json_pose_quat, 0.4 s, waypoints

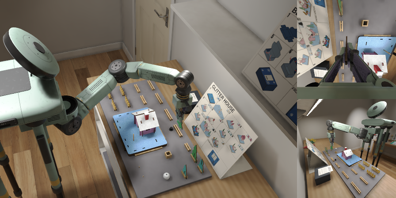R 773 -142 204, 1 0 -100, -100 0 -1, 3. Base. Camera 173 -1180 1405, 28 69 -67, 93 -36 2
{"arm": {"position": [0.773, -0.142, 0.204], "rotation": [0.002, -0.706, 0.708, -0.005], "gripper": 0.003}, "base": [0.000, 0.000, 0.000]}

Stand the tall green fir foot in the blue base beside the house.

{"arm": {"position": [0.704, 0.004, 0.242], "rotation": [-0.001, -0.707, 0.707, -0.001], "gripper": 0.000}}
